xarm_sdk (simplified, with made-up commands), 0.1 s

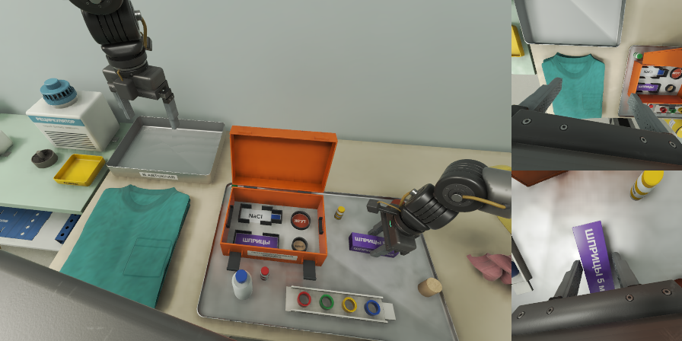R 496 -201 34, -2 21 -98, 99 12 0, 50. L 495 395 321, 0 0 -100, 0 -100 0, 110. Base. Camera 124 24 688, 61 19 -77, 30 -95 0
right.set_servo_cartesian([496.4, -200.9, 33.7, 179.8, -11.9, 97.2])
right.set_gripper_position(385)
left.set_servo_cartesian([494.7, 394.9, 321.1, 180.0, 0.1, 0.0])
left.set_gripper_position(850)
base.move(0.0, 0.0, 0.0)

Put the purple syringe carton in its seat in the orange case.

right.set_servo_cartesian([496.3, -199.9, 31.6, 179.9, -11.9, 97.2])
right.set_gripper_position(361)
left.set_servo_cartesian([494.4, 394.9, 321.2, 180.0, 0.0, 0.0])
